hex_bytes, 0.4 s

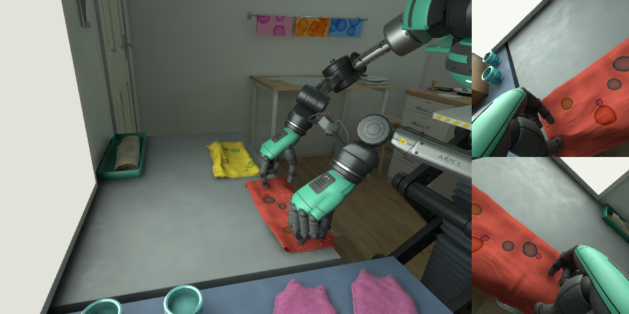R 116 346 659, 13 99 4, -97 14 -22, 31, tips 15 14 124, 15 76 125, 6 44 74, -10 40 66, -21 39 60. L 151 346 446, 13 99 4, 97 -14 22, 13, tips 15 -26 125, 15 -65 125, 7 -44 75, -10 -40 66, -21 -39 59. Base. Camera 1089, 1 39 92, 100 -2 0

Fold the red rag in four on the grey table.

8018E47E980D80180CA6A80080080080281F8058008008008008008008008008007FA72A7E5800800800D5A8008008007F97E380B800800800800800800800800800800800800
